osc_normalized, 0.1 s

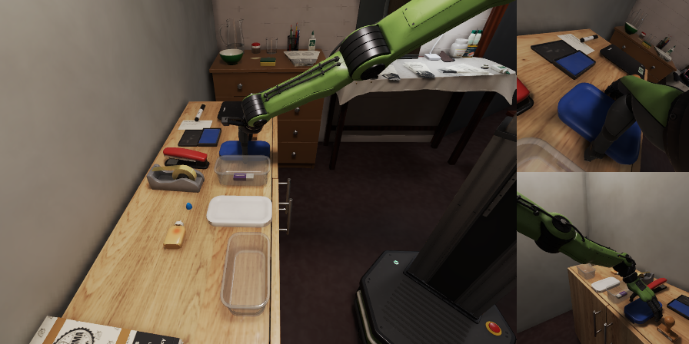R 347 -689 819, 10 -6 -99, -59 -81 -1, 96, tips 15 -19 120, 21 113 121, 4 113 122, -13 114 117. Camera 795 -100 1327, -51 -58 -64, -74 67 -3

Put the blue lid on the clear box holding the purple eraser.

[0.000, 0.000, 0.000, 0.000, 0.000, 0.000, -1.00, 0.000, 0.006, 0.004, 0.000, -0.012, 0.005, 0.000, -0.006, 0.005, 0.000, -0.007, 0.004]
